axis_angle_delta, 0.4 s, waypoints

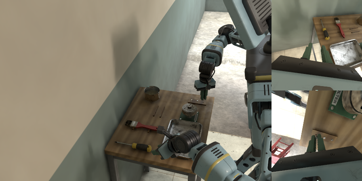R 317 -222 51, 0 0 -100, 86 52 0, 8. L 438 365 179, 64 -30 -71, -42 -91 0, 31. Base. Camera 209 1133 1053, 30 -76 -57, -94 -33 -7

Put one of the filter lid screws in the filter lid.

right position: 1.2 5.7 6.0; rotation: -0.47 0.84 -0.26 0.1; gripper: 0.0
left position: 0.0 0.1 0.0
base: 0.1 -0.1 0.0
